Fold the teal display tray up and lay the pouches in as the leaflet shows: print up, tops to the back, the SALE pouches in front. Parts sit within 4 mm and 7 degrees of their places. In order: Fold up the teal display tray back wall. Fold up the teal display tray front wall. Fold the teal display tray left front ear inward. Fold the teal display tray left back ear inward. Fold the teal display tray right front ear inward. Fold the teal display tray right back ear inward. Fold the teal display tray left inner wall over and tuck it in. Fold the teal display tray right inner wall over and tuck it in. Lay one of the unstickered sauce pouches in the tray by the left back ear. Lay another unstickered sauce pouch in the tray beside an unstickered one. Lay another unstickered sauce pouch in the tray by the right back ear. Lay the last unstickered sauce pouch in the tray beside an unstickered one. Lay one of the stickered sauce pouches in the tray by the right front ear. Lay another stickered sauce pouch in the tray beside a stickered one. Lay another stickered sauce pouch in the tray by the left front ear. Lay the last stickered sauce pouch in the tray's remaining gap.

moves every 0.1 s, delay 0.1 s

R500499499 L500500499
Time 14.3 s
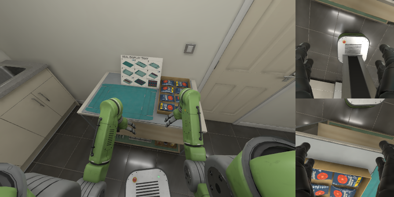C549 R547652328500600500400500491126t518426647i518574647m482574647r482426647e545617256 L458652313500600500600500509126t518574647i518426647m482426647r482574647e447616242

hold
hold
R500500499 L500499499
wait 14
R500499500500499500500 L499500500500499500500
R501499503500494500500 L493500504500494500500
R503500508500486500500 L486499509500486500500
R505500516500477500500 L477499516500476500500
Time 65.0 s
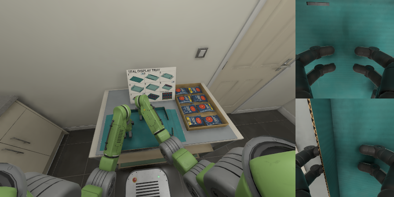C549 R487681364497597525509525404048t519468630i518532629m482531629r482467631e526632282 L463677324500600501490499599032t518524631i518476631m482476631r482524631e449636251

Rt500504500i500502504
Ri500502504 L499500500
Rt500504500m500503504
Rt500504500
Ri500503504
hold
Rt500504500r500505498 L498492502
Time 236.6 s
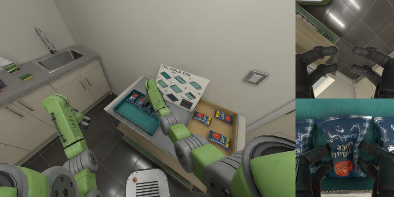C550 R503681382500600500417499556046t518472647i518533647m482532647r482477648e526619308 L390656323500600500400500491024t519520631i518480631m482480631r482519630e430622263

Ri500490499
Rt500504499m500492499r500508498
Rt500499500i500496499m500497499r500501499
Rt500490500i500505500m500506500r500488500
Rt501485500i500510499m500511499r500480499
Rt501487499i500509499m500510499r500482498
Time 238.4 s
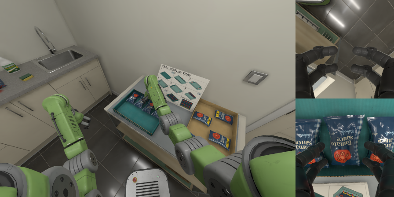C550 R503669382500600501417499556074t519455646i518545647m482545647r482455646e526616308 L390656323500600500400500491024t519520631i518480631m482480631r482519630e430621263

R501487499
hold
hold
R512499495500495500500t500497500i500503500m500503500r500497500
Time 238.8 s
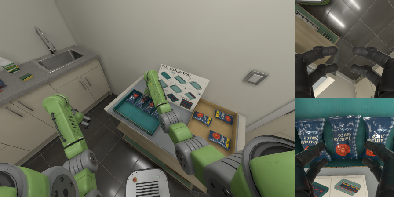C550 R503663382500600501417499556074t519455646i518545647m482545647r482455646e526614309 L390656323500600500400500491024t519520631i518480631m482480631r482519630e430622263

R525499491500490500500t500493500i500507500m500506500r500493500
R542499485500484500500m500506500
R554499481500479500500r500496500
R561500479499476500500
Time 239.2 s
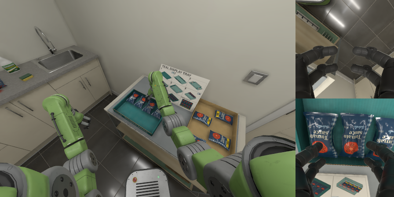C550 R513662379500600501410499544084t519450647i518550647m482549647r482450646e532617304 L390656323500600500400500491024t519520631i518480631m482480631r482519630e431621263

R562500479499475499500
R562500480499475499500
R562500480499474499500
R562500479499474499500
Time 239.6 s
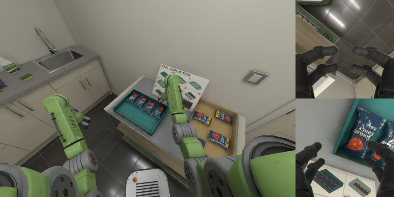C549 R538662370499600501400499509087t519448646i518551647m482551647r482449646e542620295 L390656323500600500400500491024t519520631i518480631m482480631r482519630e430621264

R562500479499475499500
R563500479499475499500
R562499479500475499500
R562499479500475499500
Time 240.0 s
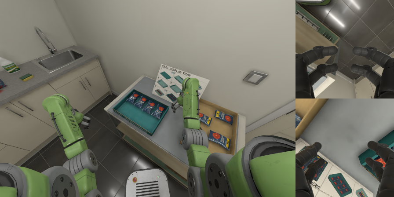C549 R564662362499600500404499472087t519448646i518552647m482551647r482449646e552619288 L390656323500600500400500491024t519520631i518480631m482480631r482519630e430621264

R562500480499475499500
R561501482499475499500
R560502486500476499500
R556505493500478499500
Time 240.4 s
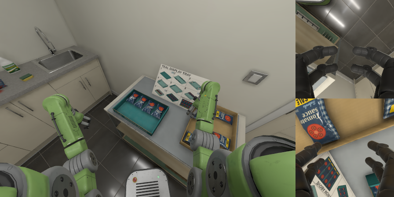C549 R590662353499600500421499438087t519448646i518552647m482551647r482449646e561616284 L390656323500600500400500491024t519520631i518480631m482480631r482519630e430622264

R549508499500481499500
R536509502500486499500
R523507502501491499500
R511503501501495499500
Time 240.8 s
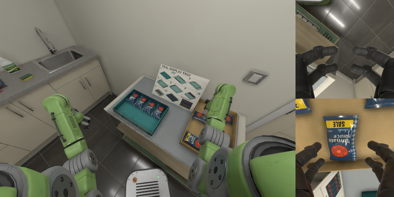C549 R610666352499600499441499419087t519448646i518552647m482551647r482449646e570613288 L390656323500600500400500491024t519520631i518480631m482480631r482519630e430622264

hold
hold
hold
hold
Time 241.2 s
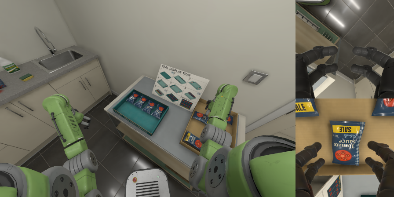C549 R614667352500600500445500416087t519448646i518552647m482551647r482449646e572613288 L390656323500600500400500491024t519520631i518480631m482480631r482519630e430622264

hold
R499500499
hold
hold
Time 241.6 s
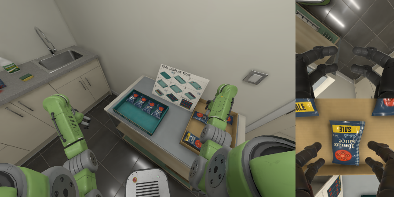C550 R613667352500600500445500417087t519448646i518552647m482551647r482449646e571613288 L390656323500600500400500491024t519520631i518480631m482480631r482519630e430622264

R499499499
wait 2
R497505500500502500500
R495510500500504500500
R494517500500504500500
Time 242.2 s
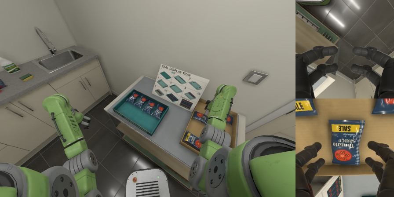C549 R612668353500600500443500418087t519448646i518552647m482551647r482449646e571614288 L390656323500600500400500491024t519520631i518480631m482480631r482519630e430622264

R495521501501503500500
R497523500
R499521499
R500516499
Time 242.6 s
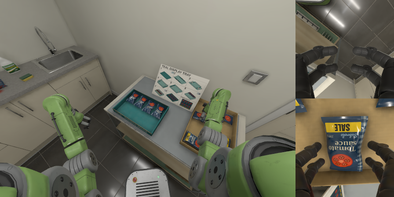C549 R611678353500600500440500420087t519448646i518552647m482551647r482449646e570618288 L390656323500600500400500491024t519520631i518480631m482480631r482519630e430622264

R500511499
R500505499500500499500
hold
hold
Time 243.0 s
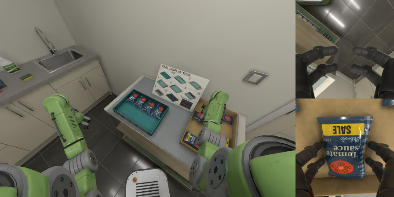C549 R611682353500600500440500420087t519448646i518552647m482551647r482449646e570620288 L390656323500600500400500491024t519520631i518480631m482480631r482519630e430622264

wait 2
Rt500506500i500497500m500497500r500503500
Rt500511500i500492500m500492500r500509500
Rt500514500i500488500m500488500r500512500
Rt500509500i500488500m500488500r500512500
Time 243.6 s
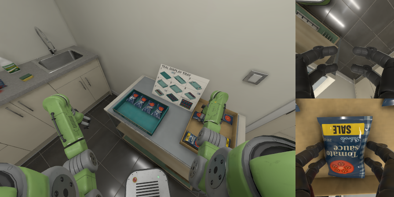C549 R611682353500600500440500420076t519455647i518547647m482547647r482454646e570620288 L390656323500600500400500491024t519520631i518480631m482480631r482519630e430622264

Ri500488500m500488500r500512500
Rt500499500i500488500m500488500r500511500
Rt500502500i500489499m500489499r500511499
Rt500509499i500482497m500482497r500519497
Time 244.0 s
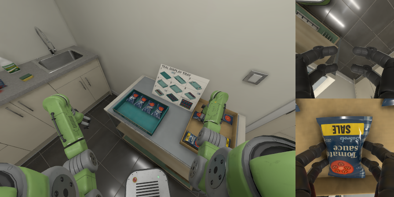C549 R611682353500600500440500420068t519457647i518541647m482541647r482459647e570620288 L390656323500600500400500491024t519520631i518480631m482480631r482519630e430622264

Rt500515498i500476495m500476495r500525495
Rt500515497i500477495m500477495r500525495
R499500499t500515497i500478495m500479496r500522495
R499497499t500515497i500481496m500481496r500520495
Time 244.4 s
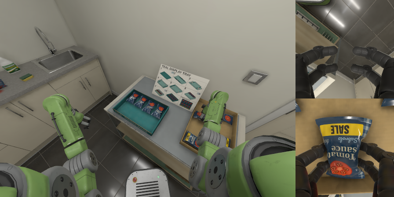C549 R611681353501600500440500420047t518465646i518528645m482528645r482472645e570620288 L390656323500600500400500491024t519520631i518480631m482480631r482519630e430622264

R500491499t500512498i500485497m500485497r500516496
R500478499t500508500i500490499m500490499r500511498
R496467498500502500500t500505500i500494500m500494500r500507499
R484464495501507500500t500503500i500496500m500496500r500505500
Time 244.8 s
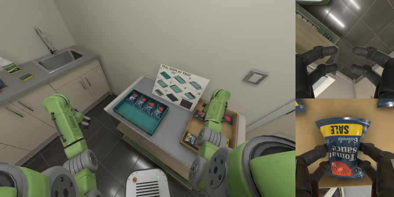C550 R611675353501600500440500420038t518470646i518524645m482524645r482476645e569619287 L390656323500600500400500491024t519520631i518480631m482480631r482519630e430621263

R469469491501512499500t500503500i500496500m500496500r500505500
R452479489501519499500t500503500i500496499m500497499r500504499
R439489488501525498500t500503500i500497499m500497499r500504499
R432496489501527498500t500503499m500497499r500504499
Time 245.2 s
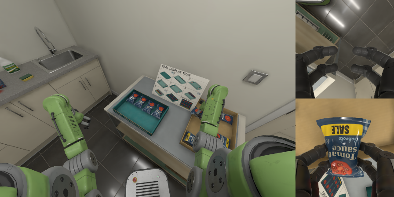C549 R596665350503600502424503435044t518468647i518528647m482528647r482473647e563618282 L390656323500600500400500491024t519520631i518480631m482480631r482519630e430621264

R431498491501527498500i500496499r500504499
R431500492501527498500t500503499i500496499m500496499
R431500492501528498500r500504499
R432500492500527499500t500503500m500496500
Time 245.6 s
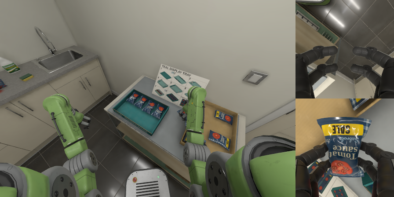C549 R567664347508600503405509470047t518467647i518529647m482529647r482472647e550624273 L390656323500600500400500491024t519520631i518480631m482480631r482519630e430622264

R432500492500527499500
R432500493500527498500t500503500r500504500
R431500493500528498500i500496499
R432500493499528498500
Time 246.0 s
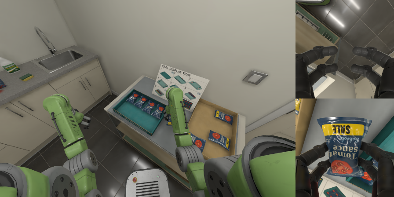C549 R538664344513599499401513509048t518466647i518530647m482530647r482471647e543626271 L390656323500600500400500491024t519520631i518480631m482480631r482519630e430622264

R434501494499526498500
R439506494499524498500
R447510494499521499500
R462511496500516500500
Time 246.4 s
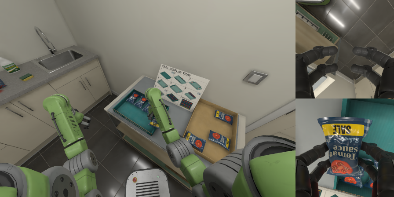C549 R512667342516598492412518544048t518466647i518531647m482530647r482471648e533624277 L390656323500600500400500491024t519520631i518480631m482480631r482519630e430622264

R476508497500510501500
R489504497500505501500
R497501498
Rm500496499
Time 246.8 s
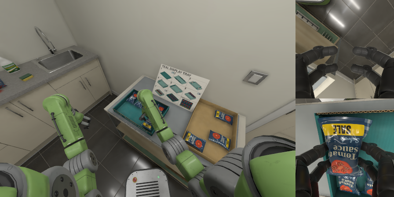C550 R503670341515598490419518555048t518466647i518531647m482531647r482471648e529625280 L390656323500600500400500491024t519520631i518480631m482480631r482519630e431622264

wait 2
Rm500495499
hold
R502499499
hold
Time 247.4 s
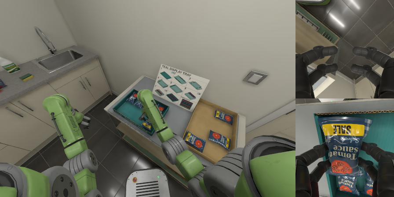C550 R503670341515598490418518555048t518466647i518531647m482531647r482471648e529625280 L390656323500600500400500491024t519520631i518480631m482480631r482519630e430622264

hold
hold
R500503499
R499508499
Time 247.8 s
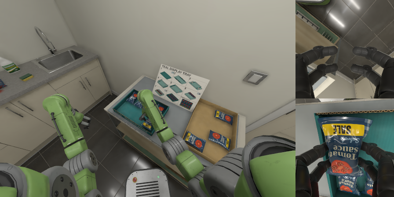C549 R503670341515598490418517555048t518466647i518531647m482531647r482471648e529625280 L390656323500600500400500491024t519520631i518480631m482480631r482519630e430622264

R498513499e499505500
R498516499e500504499
R499516499e500504499
R500513499
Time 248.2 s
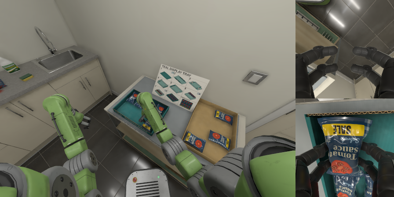C549 R502677341515598490418518555048t518466647i518531647m482531647r482471648e528627280 L390656323500600500400500491024t519520631i518480631m482480631r482519630e430621264

R500509499
R500505499
R501502499
hold
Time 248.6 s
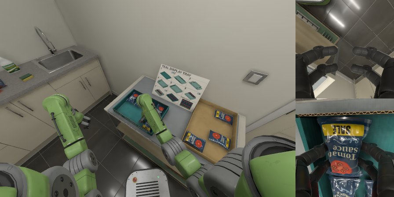C549 R501680341515598490418517555048t518466647i518530647m482530647r482471648e528629279 L390656323500600500400500491024t519520631i518480631m482480631r482519630e430621264

hold
hold
R501500499499500499500t500502500i500497500m500497500r500503499
R500500499498500498500t500497500i500504500m500504500r500496499
R498499500497500496500t500492500i500512500m500512500r500488499
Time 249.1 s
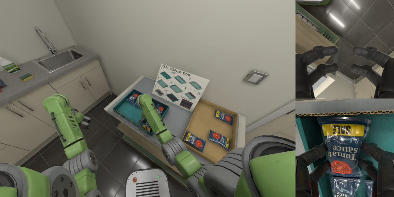C549 R501680341515598490418518555048t518466647i518530647m482530647r482471648e528629280 L390656323500600500400500491024t519520631i518480631m482480631r482519630e430621264

R498498501497500495500t500491499i500513500m500513499r500487499
R498495502497500495500t500492499i500512499m500512499r500488499
R498489502497500496500t500496499m500506499r500491499
R501478502499502498500t500499500i500502500m500502500r500497500
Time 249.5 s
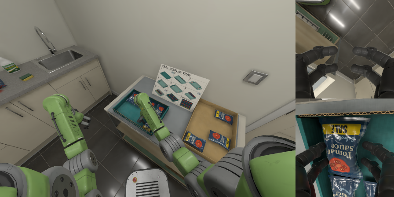C549 R501679341521597486420525554070t518456647i518542647m482543647r482457647e525626283 L390656323500600500400500491024t519520631i518480631m482480631r482519630e430621264

R509468503501504500500r500501500
R528469504501508501500r500502500
R547476504501513502500
R560485504502517503500
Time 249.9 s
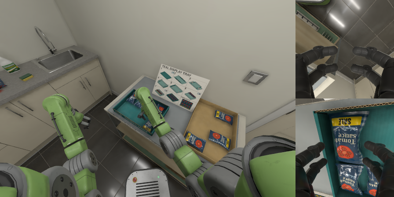C549 R505668343521596484424526559074t518455647i518545647m482545646r482455646e527618284 L390656323500600500400500491024t519520631i518480631m482480631r482519630e431621264

R566492504502519502500
R568497504502519502500
R568499504503519502500
R567500504503519501500
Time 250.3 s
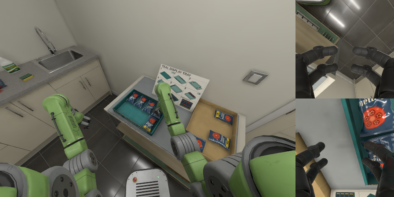C549 R531664345512598483441521578074t518455647i518545647m482545647r482455646e538617281 L390656323500600500400500491024t519520631i518480631m482480631r482519630e430621264

R567500504503520501500
R568500504504520501500
R567500504504519500500
R567500504504519500500
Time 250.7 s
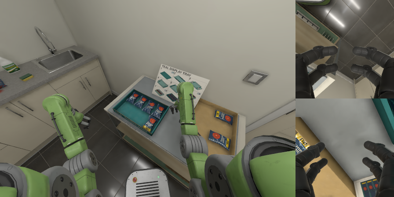C549 R559664347504599486465515592074t518455647i518545647m482545647r482455646e549620281 L390656323500600500400500491024t519520631i518480631m482480631r482519630e430621264

R567500505504519500500
R567500505504519499500
R567499504504519499500
R567499504504519499500
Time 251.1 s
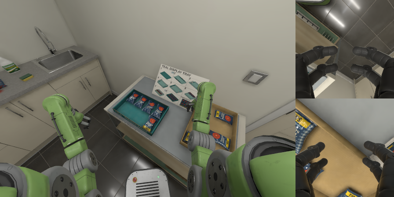C549 R587664349500599490492510599074t518455647i518545647m482545647r482455646e560622286 L390656323500600500400500491024t519520631i518480631m482480631r482519630e430621264

R567499505505519499500
R567499505505519498500
R566499506505519498500
R564499506504519498500
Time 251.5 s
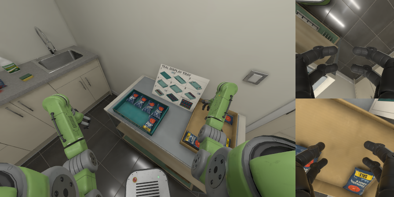C549 R615664352498600495520505598074t518455647i518544647m482545647r482455646e575621293 L390656323500600500400500491024t519520631i518480631m482480631r482519630e430621264

R562500506504518497500
R556502505504517497500
R548504504504515497500
R536503503504511497500
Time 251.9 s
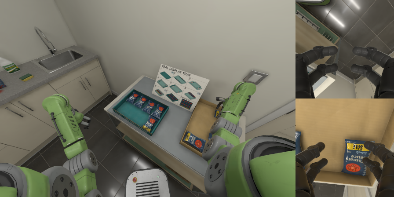C550 R641665354499600499545501589073t518455647i518544647m482545647r482455646e590613298 L390656323500600500400500491024t519520631i518480631m482480631r482519630e430621264

R524502502503507498500
R512500501
R503499500502501499500
R499499500
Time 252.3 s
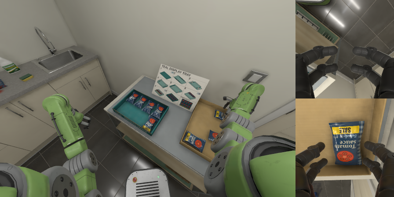C550 R653667355501600502555498584073t518455647i518544647m482545647r482455646e597606300 L390656323500600500400500491024t519520631i518480631m482480631r482519630e429621264

hold
R499499499t500498500i500503500m500502500r500498500
R502504498
R505509497500499499500i500502500
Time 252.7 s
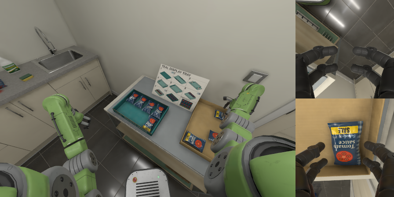C550 R653667356502600503555497583074t518455647i518545647m482545647r482455646e597607299 L390656323500600500400500491024t519520631i518480631m482480631r482519630e430621264

R506515497500498499500
R505520497
R503522498
R500521499
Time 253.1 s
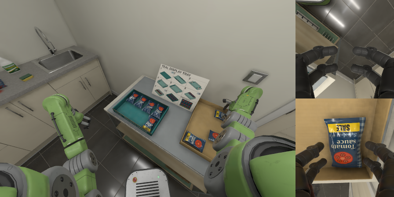C550 R656673355502600503554497584077t518453647i518547647m482546647r482454646e599605300 L390656323500600500400500491024t519520631i518480631m482480631r482519630e430621264

R499516499
R499510499
R499505498
hold
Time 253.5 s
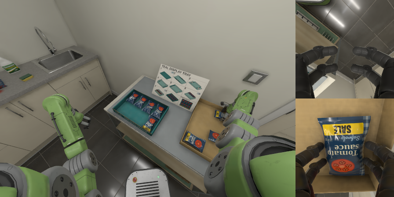C550 R656681355502600503554496584078t518453647i518547647m482547647r482453646e600602301 L390656323500600500400500491024t519520631i518480631m482480631r482519630e430621264

hold
hold
Rt500506500i500494500m500494500r500506500
Rt500511500i500489500m500489500r500512500
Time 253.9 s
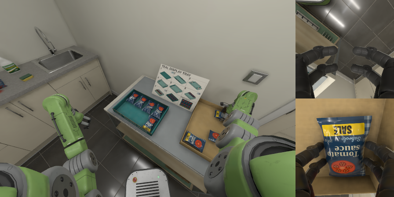C549 R656681355503600503554496584078t518453647i518547647m482547646r482453646e600603301 L390656323500600500400500491024t519520631i518480631m482480631r482519630e430621264

Rt500512500i500488500m500488500r500512500
Rt500510500i500488500m500489500r500511500
Rt500503500i500494500m500494500r500506500
Rt500509498i500486498m500486498r500515498
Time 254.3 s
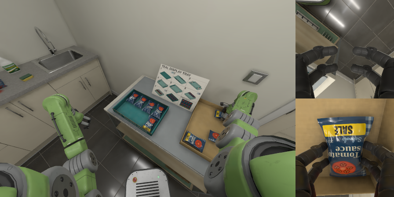C549 R656682355503600503554496584063t518461647i518541647m482540647r482461647e600603301 L390656323500600500400500491024t519520631i518480631m482480631r482519630e430621264

Rt500515497i500478496m500478496r500522496
Rt500516496i500477495m500477495r500523495
Rt500516497i500478495m500478495r500522495
Rt500514497i500480495m500479495r500519495
